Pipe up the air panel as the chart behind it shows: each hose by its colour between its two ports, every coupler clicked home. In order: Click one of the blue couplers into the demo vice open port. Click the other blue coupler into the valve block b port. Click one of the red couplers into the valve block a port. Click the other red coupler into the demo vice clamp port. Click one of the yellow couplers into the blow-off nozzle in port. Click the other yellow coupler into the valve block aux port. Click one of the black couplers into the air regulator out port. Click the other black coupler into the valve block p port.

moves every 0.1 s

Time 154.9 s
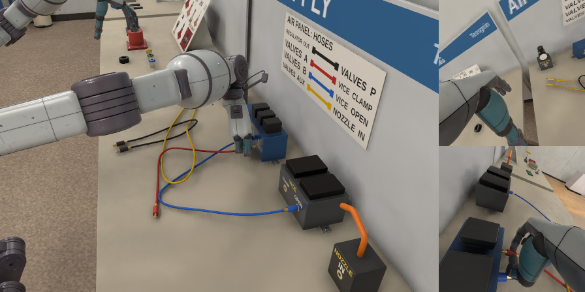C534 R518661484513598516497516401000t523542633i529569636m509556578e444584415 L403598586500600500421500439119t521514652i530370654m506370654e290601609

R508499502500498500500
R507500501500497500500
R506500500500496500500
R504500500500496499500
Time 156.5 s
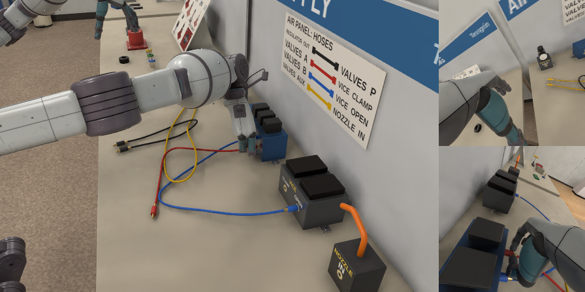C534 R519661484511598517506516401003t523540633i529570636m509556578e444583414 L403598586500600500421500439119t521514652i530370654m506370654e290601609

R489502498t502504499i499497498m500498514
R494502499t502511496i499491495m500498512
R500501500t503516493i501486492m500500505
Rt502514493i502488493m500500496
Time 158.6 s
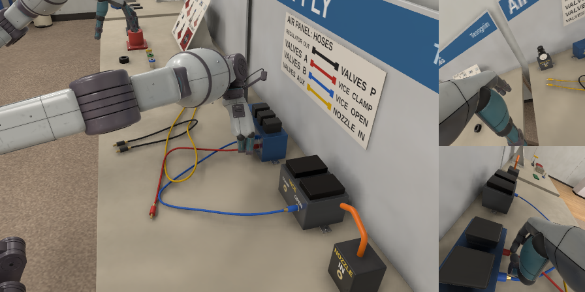C534 R519660484511598517506516402000t521546633i528566635m509555579e444582413 L403598586500600500421500439119t521514652i530370654m506370654e291601609

Rt506516492i503485491m500501499
R498500500500500500500
hold
hold
R500501500i503485491
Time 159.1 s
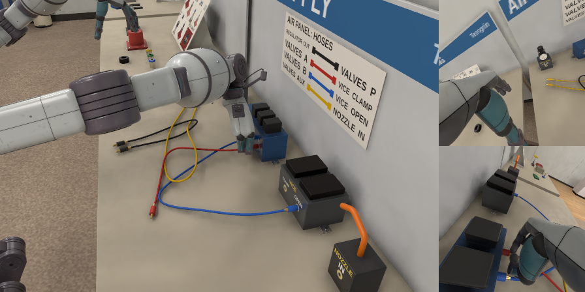C534 R519660484511598517506516402000t521546634i528566636m509556578e444582413 L403598586500600500421500439119t521514652i530370654m506370654e291601609

Rt504510494i502492494m500499503
Rt503498498i499505498m500498509
R499500500t503490501i498514500m500499508
R498497499t503487502i498516500m500499510
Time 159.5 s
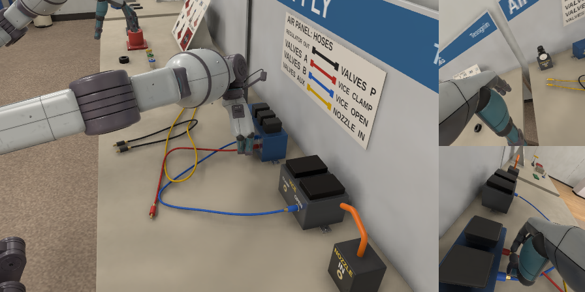C534 R519661484511598517506516402000t524543632i527571634m509554586e444582413 L403598586500600500421500439119t521514652i530370654m506370654e290601609

R497494499t501490501m499500507
R495490497t500496499i499504500
R491486496t500500499
R482484493
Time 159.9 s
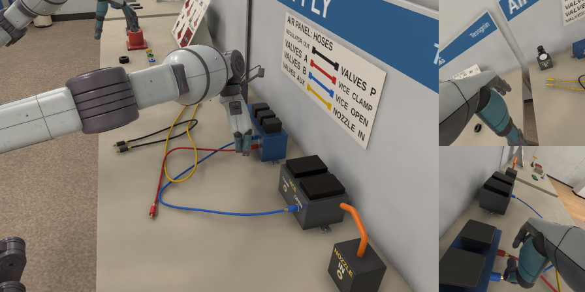C534 R517657483511598517506516402014t524534633i526582635m508554593e443579410 L403598586500600500421500439119t521514652i530370654m506370654e291601609

R473484491500501500500
R467487488500503500500
R465490486499507501500
R469495484499512501500
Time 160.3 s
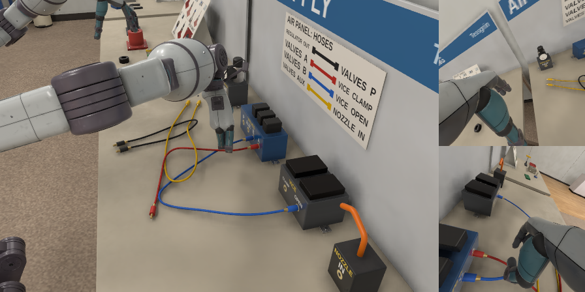C534 R505651478513598517503516401014t524534633i526582635m508554593e443572399 L403598586500600500421500439119t521514652i530370654m506370654e290601609

R475498483498515501500e498492487
R478500482498517501500
R479500482498519501500
R479501482498519502500
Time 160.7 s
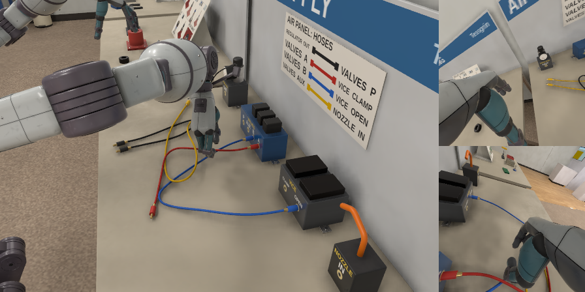C534 R493650469517598510476514404014t524534633i526582635m508554593e443570393 L403598586500600500421500439119t521514652i530370654m506370654e290601609

R480500482498518502500
R480500482497519501500
R480500482497519501500
R480500482498519502500
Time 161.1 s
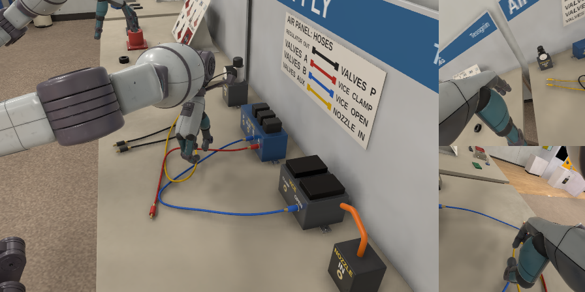C534 R485650462519598503454512412014t524534633i526582635m508554593e443570387 L403598586500600500421500439119t521514652i530370654m506370654e290601609

R480500482498518502500
R481501482498518502500e498498485
R481501482498519502500
R480500482498519502500
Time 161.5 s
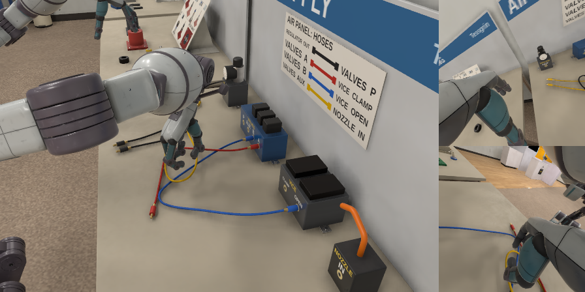C534 R476650453517598495429508430014t524534633i526582635m508554593e442570380 L403598586500600500421500439119t521514652i530370654m506370654e290601609

R480501481498519502500
R481501481499519503500
R481500481499519503500
R482502482499519503500
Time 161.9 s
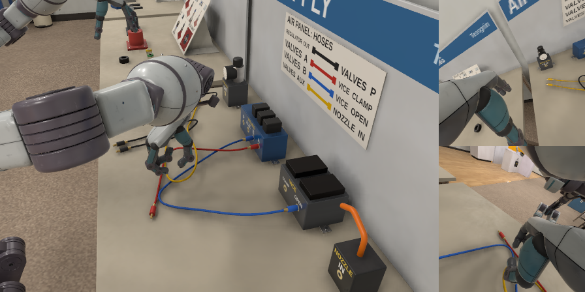C534 R467650444512598488412505453014t524534633i526582635m508554593e441571369 L403598586500600500421500439119t521514652i530370654m506370654e290601609

R483505484499519502500e495501478
R484509485499518503500
R486511486499518503500
R487513487499518503500
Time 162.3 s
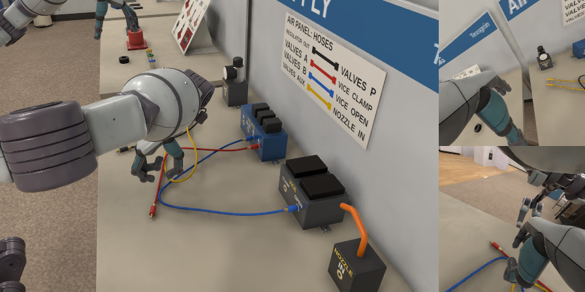C534 R460652438507598484403503475014t524534633i526582635m508554593e439572360 L403598586500600500421500439119t521514652i530370654m506370654e290601609

R489512488500516502500
R492509491500512502500
R495506495500507501500
R498503498500503501500
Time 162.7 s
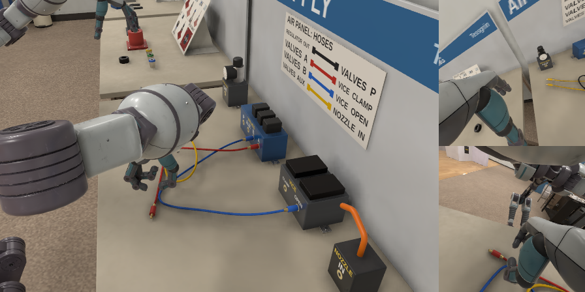C534 R456657433501598482400500496014t524534633i526582635m508554593e437575353 L403598586500600500421500439119t521514652i530370654m506370654e290601609

hold
hold
hold
R500504495500501500500
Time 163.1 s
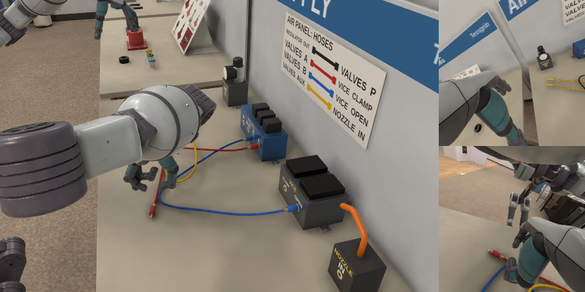C534 R455657433500598482400500497014t524534633i526582635m508554593e437576353 L403598586500600500421500439119t521514652i530370654m506370654e290601609

R500509489
R499514484500501499500
R499516482500502499500e495504485
R499515487
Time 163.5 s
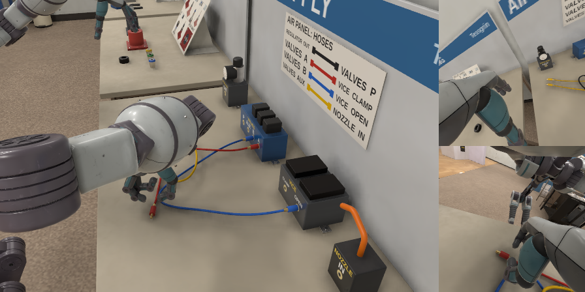C534 R455663427500598482400500499014t524534633i526582635m508554593e436578347 L403598586500600500421500439119t521514652i530370654m506370654e290601609

R500513494
R500511498
R500507499t500502500i500499500
R500504499t500505500i501495500
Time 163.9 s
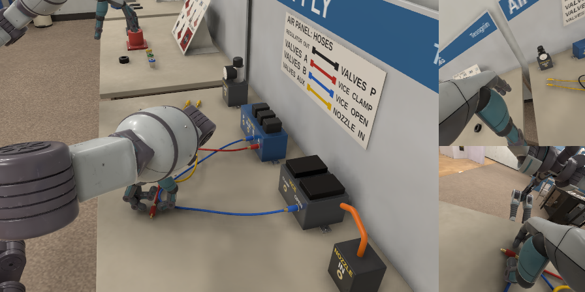C534 R455667425500598482400500500014t524534633i526582635m508554593e436580346 L403598586500600500421500439119t521514652i530370654m506370654e290600609

hold
R500501500i501495500
Ri500495500
R500501500i500495500
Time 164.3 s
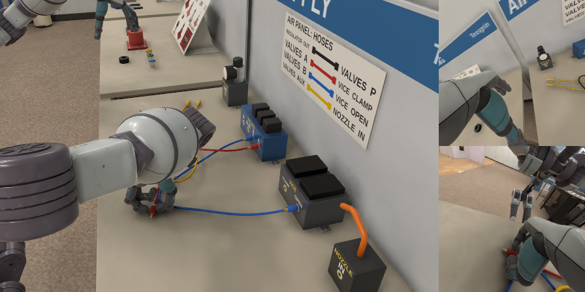C534 R455668425500598482400500500006t525539633i527577635m508554593e436580346 L403598586500600500421500439119t521514652i530370654m506370654e290600609

R500501500t499502500i500495500
R500501500t500503500i501495500
R500501500t500499500i501495500
Rt500502499i500498499
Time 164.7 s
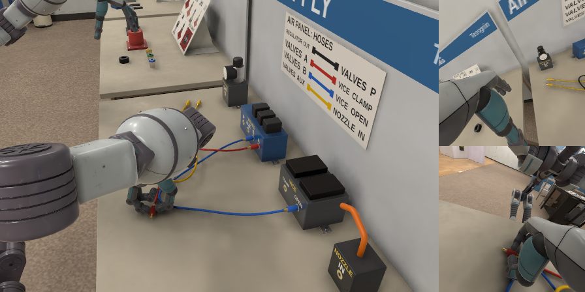C534 R455668425501598482400500500002t524540634i527571636m508554593e436580346 L403598586500600500421500439119t521514652i530370654m506370654e290600609

Rt501509496i501493496m501500497
Rt502515493i502489493m501499496
Rt502515493i503488493
Rt502516493i503486492m500500496
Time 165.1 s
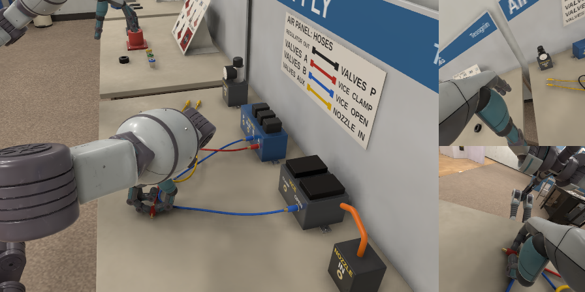C534 R455669425500598482400500500000t524542632i527570634m509554590e436580346 L403598586500600500421500439119t521514652i530370654m506370654e290600609

R500497500i502486493m500500496
R500493500m500500496
R502488500500498500500m500500496
R504484500500495500500
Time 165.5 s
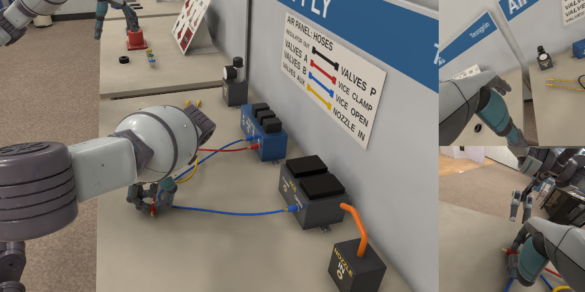C534 R456666425501598482400501499000t524543632i527570635m509554584e436579346 L403598586500600500421500439119t521514652i530370654m506370654e290600609

R507482501500490499500i503486492m500500496
R511482501500486499500e501488510
R514482501500483498500e502488513
R515483501500482498500m500501498e502490512
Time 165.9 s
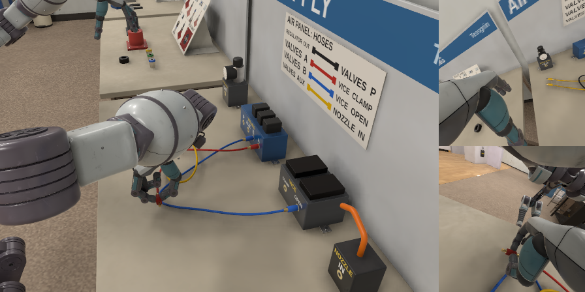C534 R459659425505599484401502483000t524543633i528570635m509554580e436575350 L403598586500600500421500439119t521514652i530370654m506370654e290601609

R516485502500481498500e502491512
R518488501500481498500e502491512
R521493501500481498500
R523497501501481498500
